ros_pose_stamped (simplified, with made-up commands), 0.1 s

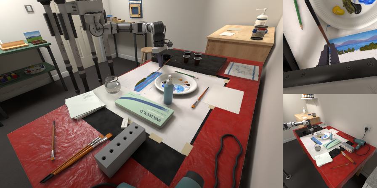R 779 82 64, 15 -1 -99, 8 -100 2, 5. Base. Camera 1239 -641 417, -55 61 -56, 76 64 -4
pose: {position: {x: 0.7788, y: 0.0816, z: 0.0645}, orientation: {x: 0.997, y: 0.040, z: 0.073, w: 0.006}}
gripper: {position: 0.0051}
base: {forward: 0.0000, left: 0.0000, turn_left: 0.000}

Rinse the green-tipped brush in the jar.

pose: {position: {x: 0.7702, y: 0.0808, z: 0.0724}, orientation: {x: 0.996, y: 0.039, z: 0.074, w: 0.005}}
gripper: {position: 0.0000}
base: {forward: 0.0002, left: 0.0000, turn_left: 0.000}
